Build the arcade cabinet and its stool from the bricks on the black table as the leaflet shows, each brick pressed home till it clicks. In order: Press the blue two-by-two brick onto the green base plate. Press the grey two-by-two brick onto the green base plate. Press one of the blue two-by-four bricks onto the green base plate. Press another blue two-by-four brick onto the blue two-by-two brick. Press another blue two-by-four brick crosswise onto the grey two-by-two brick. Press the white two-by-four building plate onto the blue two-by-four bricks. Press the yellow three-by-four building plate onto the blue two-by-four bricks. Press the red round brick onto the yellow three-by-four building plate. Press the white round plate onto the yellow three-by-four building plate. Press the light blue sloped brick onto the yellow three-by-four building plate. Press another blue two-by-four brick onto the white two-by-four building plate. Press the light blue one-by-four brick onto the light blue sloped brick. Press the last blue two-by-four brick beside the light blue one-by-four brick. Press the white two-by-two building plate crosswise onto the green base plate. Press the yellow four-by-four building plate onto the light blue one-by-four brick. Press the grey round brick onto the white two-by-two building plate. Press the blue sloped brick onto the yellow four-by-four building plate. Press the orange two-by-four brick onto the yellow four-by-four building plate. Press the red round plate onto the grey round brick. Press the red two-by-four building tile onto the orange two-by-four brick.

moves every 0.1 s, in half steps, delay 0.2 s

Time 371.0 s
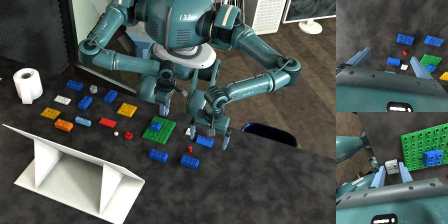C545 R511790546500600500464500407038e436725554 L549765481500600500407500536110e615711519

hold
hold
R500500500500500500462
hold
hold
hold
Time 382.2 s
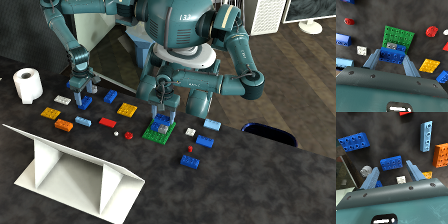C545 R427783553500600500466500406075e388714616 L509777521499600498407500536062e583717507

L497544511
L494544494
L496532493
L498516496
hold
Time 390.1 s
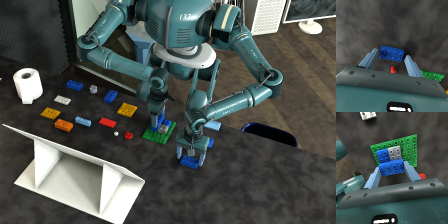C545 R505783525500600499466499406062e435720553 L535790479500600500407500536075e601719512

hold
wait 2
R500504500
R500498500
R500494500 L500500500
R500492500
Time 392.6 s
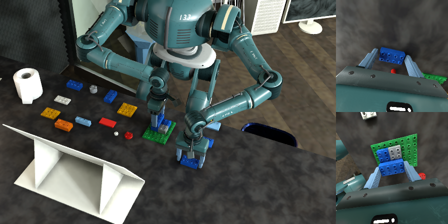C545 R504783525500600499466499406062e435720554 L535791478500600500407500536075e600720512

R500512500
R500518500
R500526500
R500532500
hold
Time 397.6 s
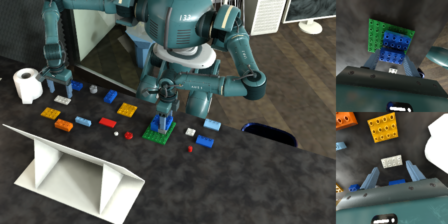C545 R401784557500600500406500534075e387715630 L512782521500600500535500594062e585717507

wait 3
L496502502
L494504506500502500500
L494506506
L493504504
L495502503
L496502502
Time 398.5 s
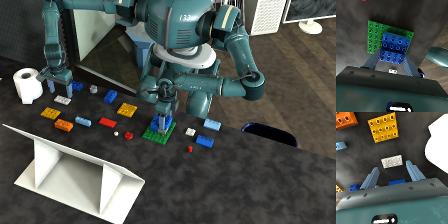C545 R401784557500600500406500534075e387715630 L511783521500600500536500593062e584718507

hold
L500502500
L500504500
L500506500
L500512500
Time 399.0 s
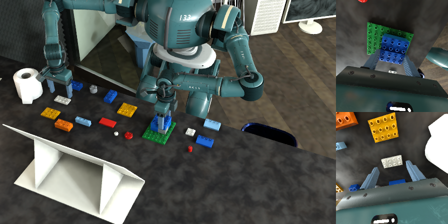C545 R401784557500600500406500534075e387715630 L510784522500600500536500593062e583718507

R500502500 L500518500
R499512498 L500526500
R499524498 L500530500
R499532498 L500526500
R499536498e500502491
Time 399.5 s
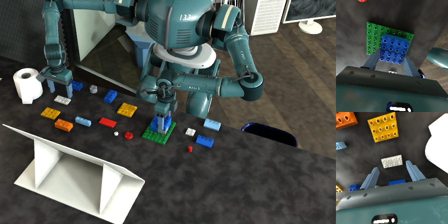C545 R401784557500600499406500534075e387715630 L510785522500600499536501593063e583719507

R499532498 L500516500
R499522498 L500506500
R500512500 L500504500
hold
hold
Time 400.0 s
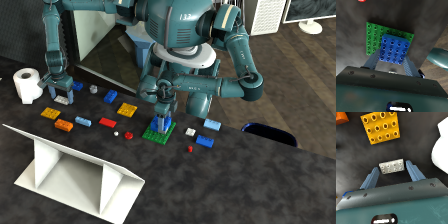C545 R401792557500600500406501534075e387716628 L510785522500600499536501593062e583719507

hold
hold
R500500500500500500460 L500504500500502500512
R500500500500500500460
R500500500500500500460
R500500500500500500460
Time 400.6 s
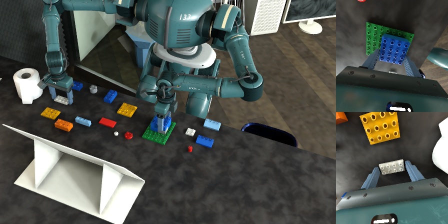C545 R401793557500600500406501534067e387716628 L510785522500600499537501593071e583719507

R500500500500500500490
R500500500500500500490
R504494498500500500490
R510484497 L500498500
R527476492 L502488499
R549474485 L502476499
R572476477 L508462493501492502500
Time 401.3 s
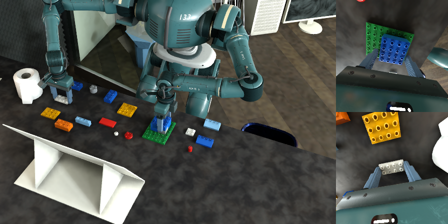C545 R402791557500600500406501534063e387716628 L510785522500600499537501593074e583719507

R591480471 L520450482501480502500
R604484469 L534448470500462500500
R606486468e507500421 L546456459502446499500e552470513
R606486468 L551468455502436499500
R608486469 L551478455500432500500
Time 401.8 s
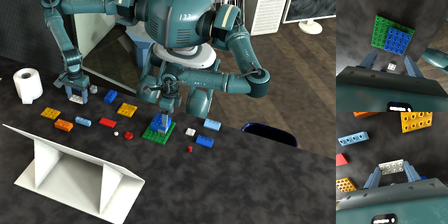C545 R419785552500600500406500534063e388716617 L513776520499600500527501596074e589714508

R608486469 L550486457500430500500
R608486469 L550490457500430500500
R606488470 L548492458500432500500
R606488470e554498403 L548492458500432500500
R606486470 L550492457500432500500
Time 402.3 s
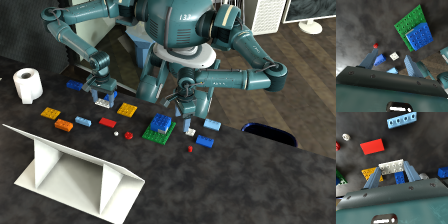C545 R448782544500600500406500534063e394718593 L526769508499600500467500594074e603711513

R608486469 L551490455500436500500
R608486469 L549490456500442500500e529492521
R606486470 L548492458500450500500e528488519
R604486469 L540496465500464500500e521496514
R600490471 L531500474499478498500
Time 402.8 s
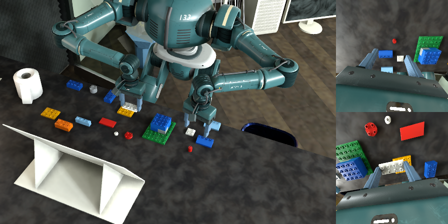C545 R479778536500600500406500534063e411718569 L541766495499600500416500554074e613710518

R590494474499502498500 L518502483499490498500
R577502479 L508500493
R555510484 L502500499500500500500
R531520490
R513520495
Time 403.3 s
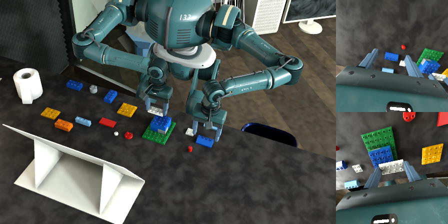C545 R503776530500600500406500535063e433718554 L548766489500600500407500536074e617710520

hold
hold
hold
hold
hold
hold
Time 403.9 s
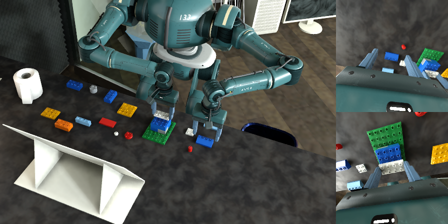C545 R509779528500600499406500535063e437720553 L548766489500600500407500536074e617710520

R500502500
R501506497501498502500
R501506497
R502504499
R500504500
hold
R499504498
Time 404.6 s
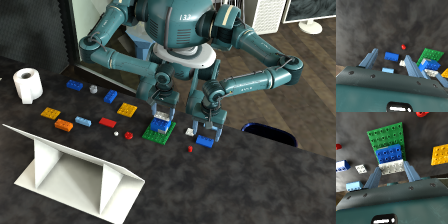C545 R509780528499600500406500534063e438720552 L548766489500600500407500536074e617710520

R500506500
R500512500
R500518500
R500524500500500500500
R500530500
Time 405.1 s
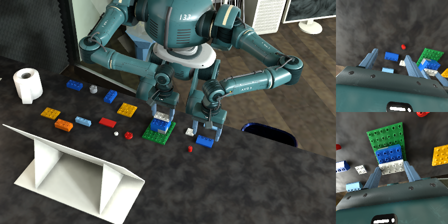C545 R509781528500600499406500534063e438721552 L548766489500600499407500536074e617710520

R500530500
R500524500
R500514500
R500506500
R500504500
hold
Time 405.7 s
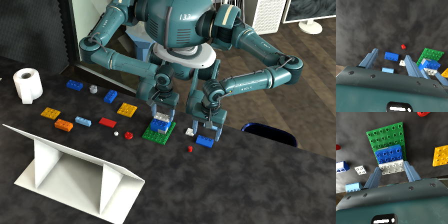C545 R509781528500600499406500534063e438721552 L548766489500600499407500536074e617710520

hold
hold
R500502500500500500513
hold
hold
R500498500
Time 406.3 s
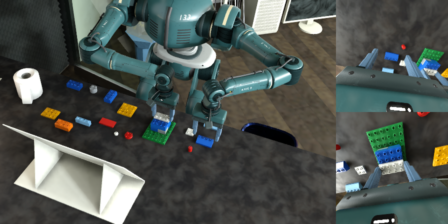C545 R509781528500600499406500534063e438721552 L548766489500600500407500536074e617710520

R498486501
R492474502
R472466504
R450466504
R424476507
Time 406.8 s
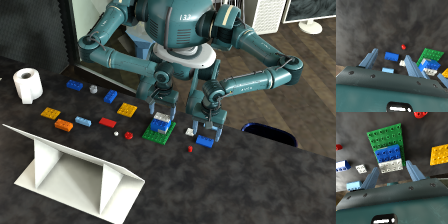C545 R508779528500600499406500534076e437720553 L548766489500600500407500536074e617710520

R405490510
R395498511
R393504512
R393506512
R395506511
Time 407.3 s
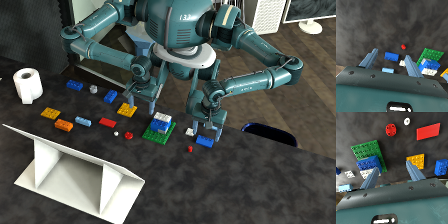C545 R485774530500600499406500534076e419717562 L548766489500600500407500536074e617710520

R394506509
R392506510
R393506512
R393506512e458490570
R395506511
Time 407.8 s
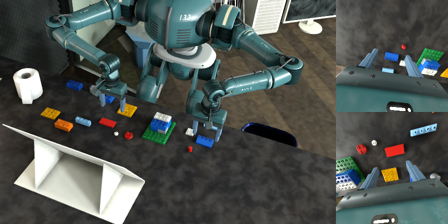C545 R456775532500600499406500534076e401716580 L548766489500600500407500536074e617710520

R393504512
R393504512
R393506512
R395506511
R395506511
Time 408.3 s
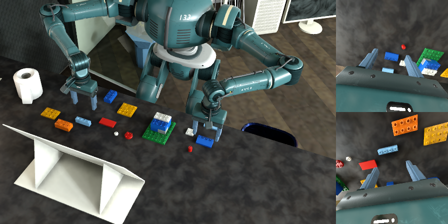C545 R428777535500600499406500534076e392715599 L548766489500600500407500536074e617710520

R397508512
R406510512
R422514510
R438516506
R460522506e499498503
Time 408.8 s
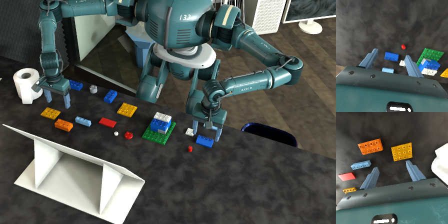C545 R402779537500600500406500534076e388715611 L548766489500600500407500536074e617710520

R481522503
R494514501
hold
hold
hold
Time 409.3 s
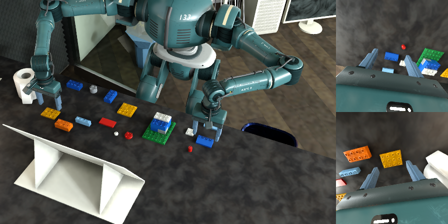C545 R394784538500600499406500534076e388716612 L548766489500600500407500536074e617710520

hold
R500510500
R500522500
R500532500
R499536498
R500532500
R500522500
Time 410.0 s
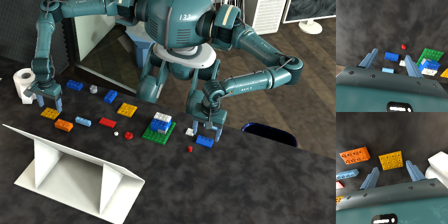C545 R394788538500600500406500534076e388717612 L548766489500600500407500536074e617710520

R500510500
R500504500
hold
hold
R500500500500500500460
